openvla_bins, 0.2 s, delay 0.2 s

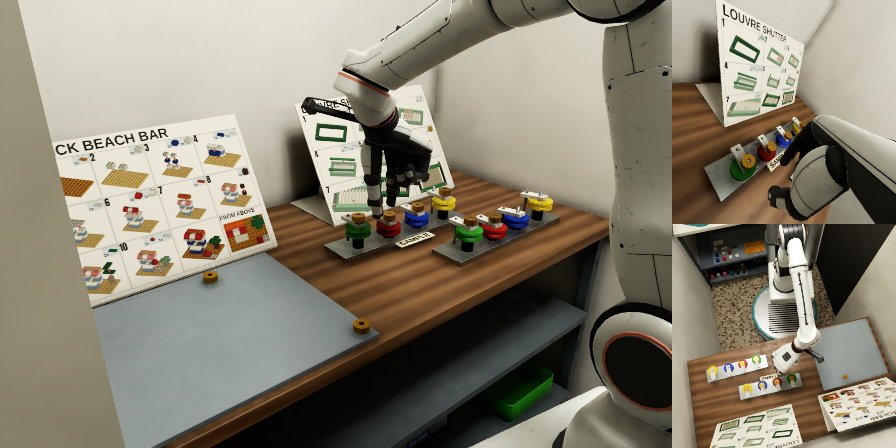R 96 -41 1020, 1 90 43, 50 -37 78, 22, tips 21 36 176, 22 97 178, 9 62 105, -14 57 94, -30 56 84. Base. Camera 1330, -1 -91 -41

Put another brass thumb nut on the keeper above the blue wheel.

92 132 119 129 121 125 41 128 128 128 128 128 128 128 128 128 128 128 128 128 128 128 128 128 128
